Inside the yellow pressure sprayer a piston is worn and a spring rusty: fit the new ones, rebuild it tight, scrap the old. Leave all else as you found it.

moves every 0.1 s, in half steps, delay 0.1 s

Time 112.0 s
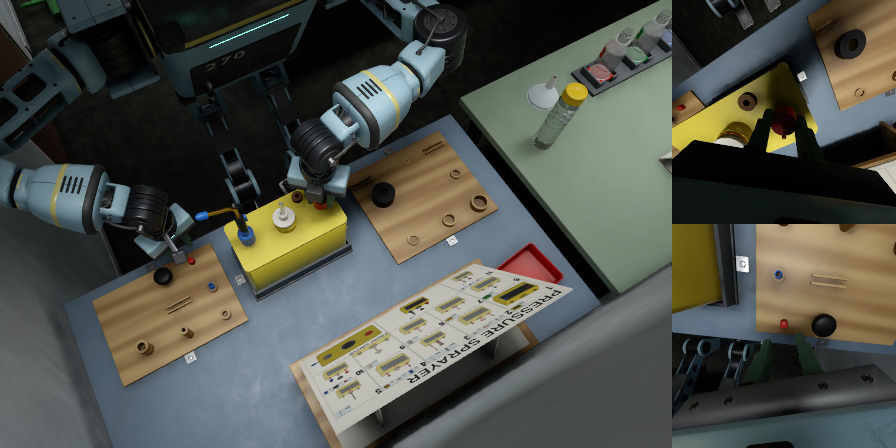C566 R416755344501600499436500423032e342679355 L494735364500600500600500501031e549674418

R551398532500484500500e536460479 L500498500500384500500
R561412539500482500500e554456471 L500500500502384500500
R562426541500482502500e560456469 L500500500502384500500
R547446532500486502500e552464478 L500498500502384498500
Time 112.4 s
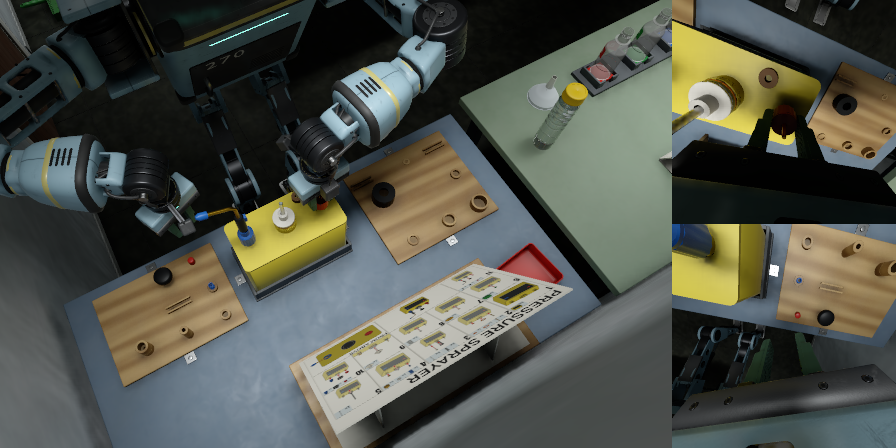C566 R427734351500600500445500416032e351670350 L494735364499600500565501576031e549672418

R532466519500492500500 L500498498502384498500
R515484507 L500498498502384500500
R504496502 L500500500502384500500e496486500
L498500500502386500500
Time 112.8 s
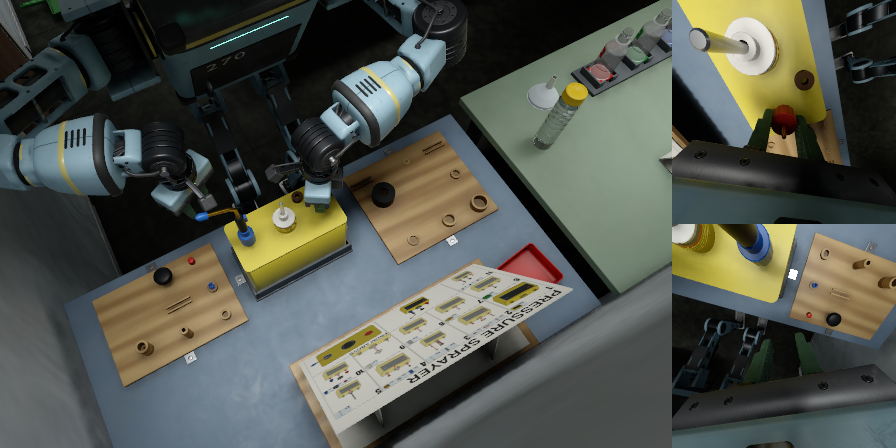C566 R433727355500600499450499414032e356667348 L494735364500600500484500599031e548670418

L498500500502386500500
L498500498502384500500e496486500
L500500498502384500500
L500500498502382500500
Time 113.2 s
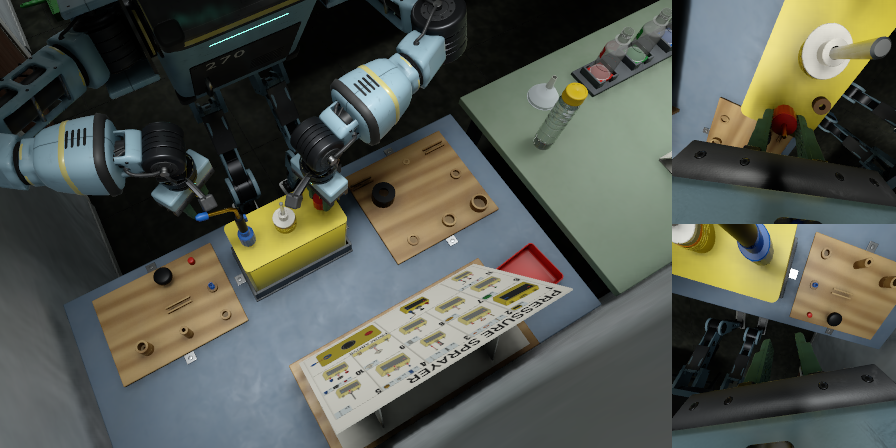C566 R433727355500600499450500414032e356667348 L494735364500600500415500553031e547667418

L500500498500384500500e496486498
L500500498500384500500
L500500498500384500500e494480502
L500500498500384500500
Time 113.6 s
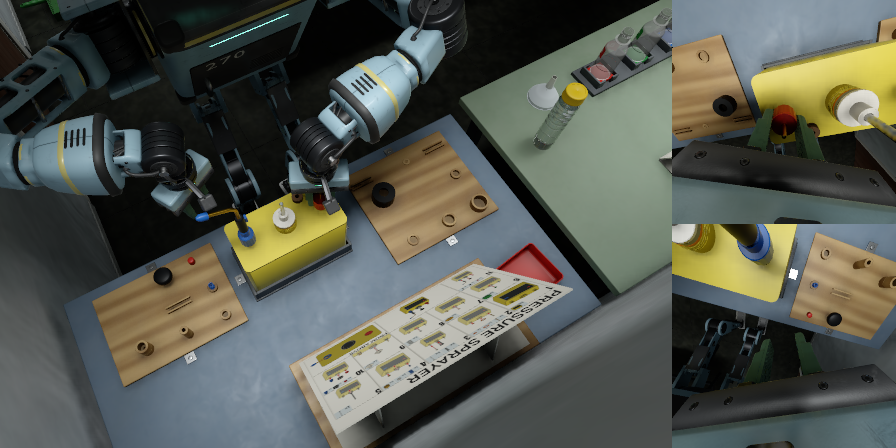C566 R433727355500600499450500414032e356667348 L494735364500600500404500471031e546664418

L500500498500386500500
L500500498500386500500e494480502
L500500498500398500510
L500500498500478500500
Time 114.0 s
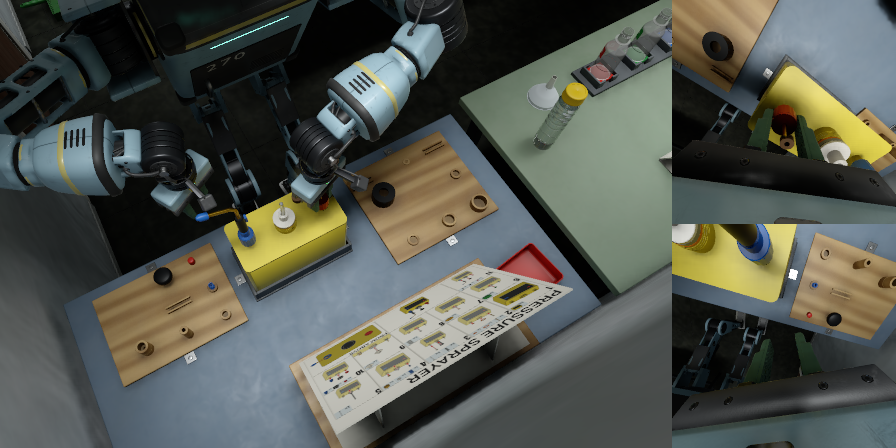C566 R433727355500600499450500414032e356667348 L494735364500600500458500409031e545661418

L500500500500564502500e506508501
L500500500498608502500
L500500500498608500500
L500502502500568500500
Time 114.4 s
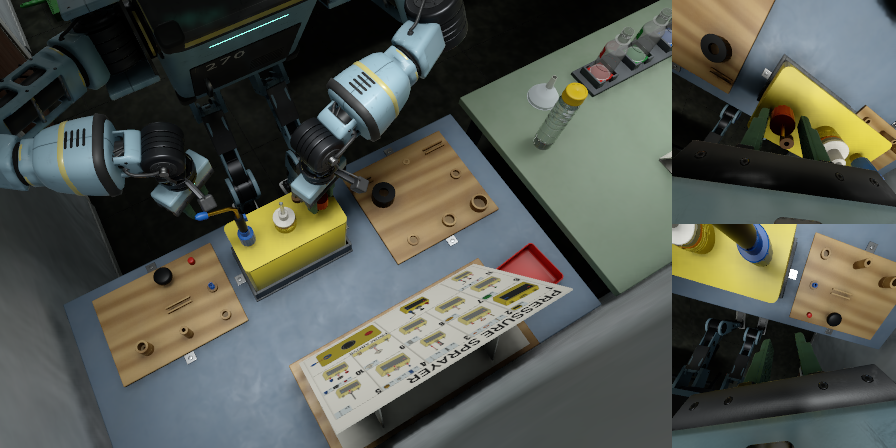C566 R433727355500600499450500414032e356667348 L494735364499600500423499436041e546664418

L500500500500526500500
hold
hold
hold
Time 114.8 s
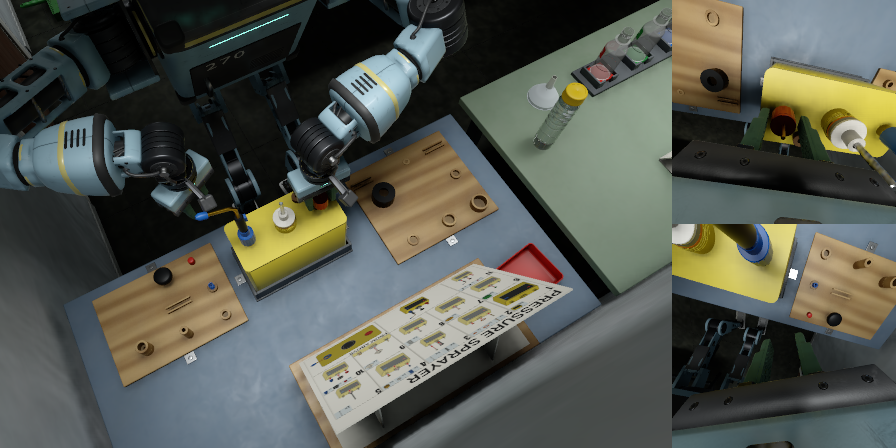C566 R433727355500600499450500414032e356667348 L494735364500600500412500453041e547665418

L498500500500548500500e500502500
L498500498500596500500
L498500498500612500500e502512498
L500498498500614500500
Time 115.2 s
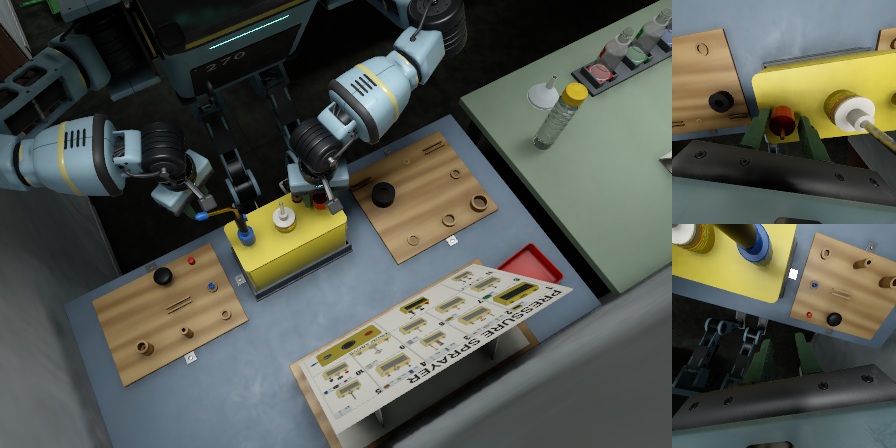C566 R433727355500600499450500414032e356667348 L493735364500600500400500506041e547666418

L500498500498616500500
L500502500500616500500e502514498
L500500500500614500500
L500500500500616500500e502508500
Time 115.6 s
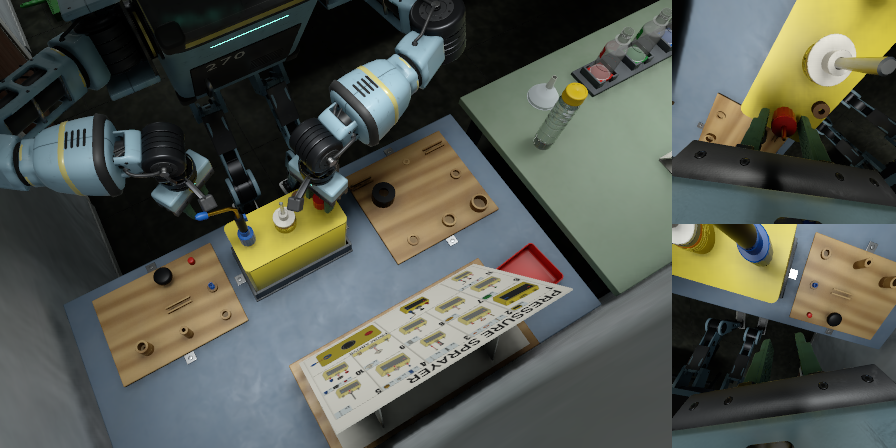C566 R433727355500600499450500414032e356667348 L493735364500600500438500579041e547669418

L500500500500616500500
L500500500498616500500
L500502500498616502500e504508502
L500502500500616502500
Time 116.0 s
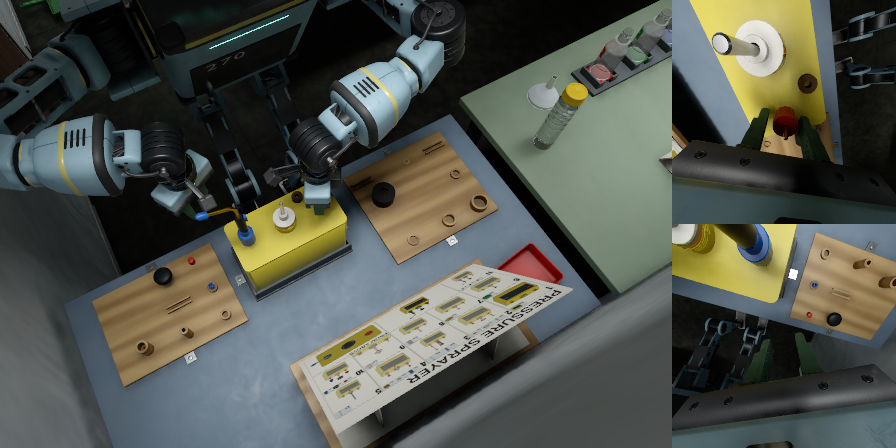C566 R433727355500600499450500414032e356667348 L493735364500600500519500598041e548672418

L500500500500616500500
L500502500500614500500e500510498
L500500500498616500500
L500500500498616500500
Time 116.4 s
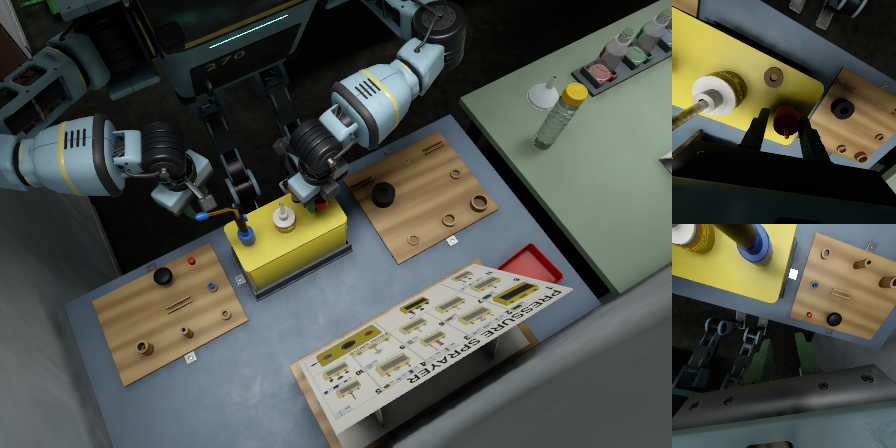C566 R433727355500600499450500414032e356667348 L493735364500600500587500549041e548674418

L500498500500614500500e500504500
L500500500500614500500
L500500500500616500500
L500502502500608500484e502508500
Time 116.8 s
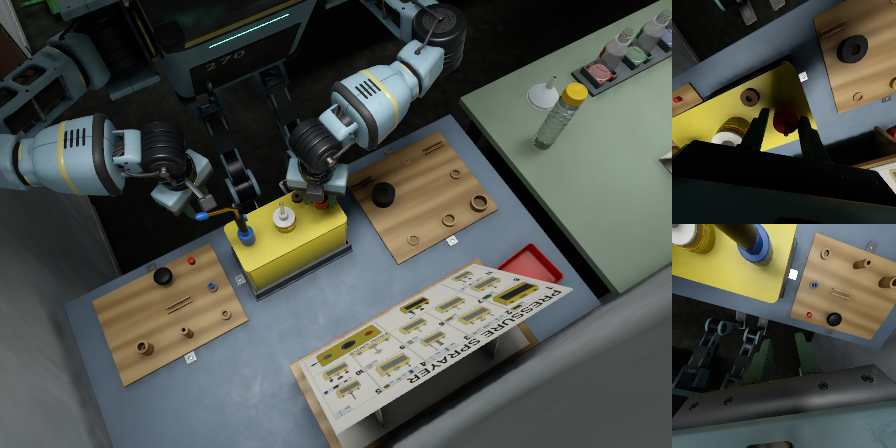C566 R433727355500600499450500414032e356667348 L493735364500600500594500467041e548676417

L500500500500568502500
hold
L500498500500504500500
L500498500500492500500
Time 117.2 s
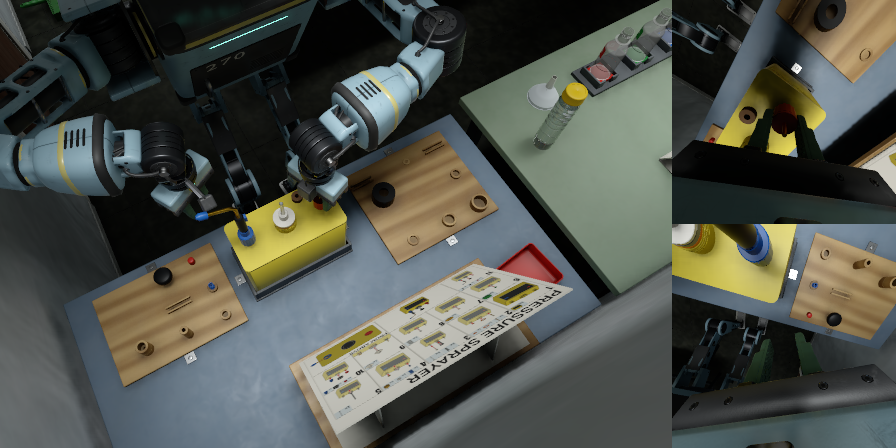C566 R433727355500600499450500414032e356667348 L493735364500600500580500440030e549676417

L500498500500452500492
L500498500500410500500e498488500
L500498500500388500500
L498498500500384500500
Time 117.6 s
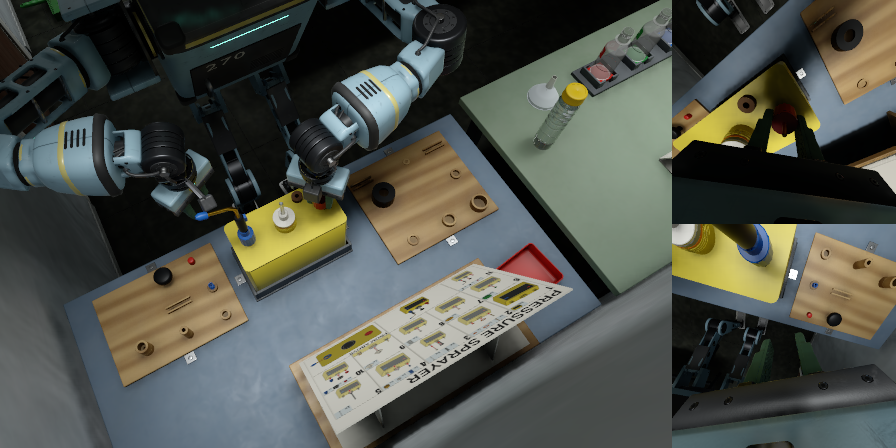C566 R433727355500600499450500414032e356667348 L494735364500600500600500491030e549675418

L498500500500386500500e498490500
L496500500500386500500
L496498498500386500500
L496500498500384500500e496490498
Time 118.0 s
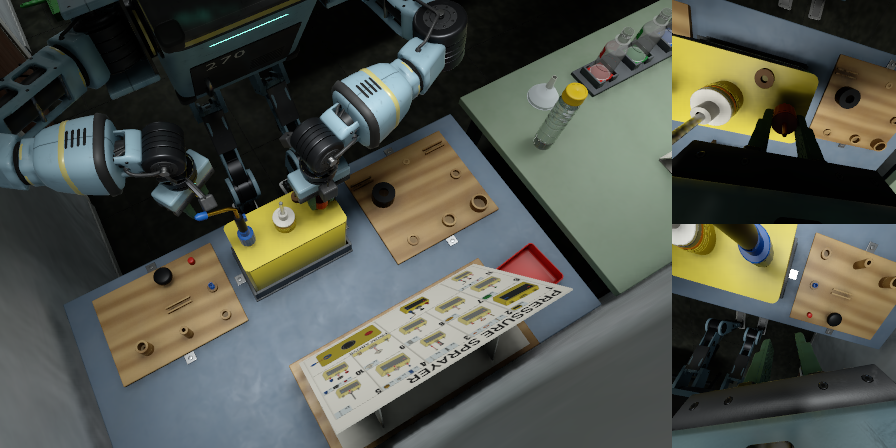C566 R433727355500600499450500414032e356667348 L494735364500600500572500569030e549673418

L496500498500384500500
L494500499500384500500
L494500499500384500500e496490498
L494502499500384502500
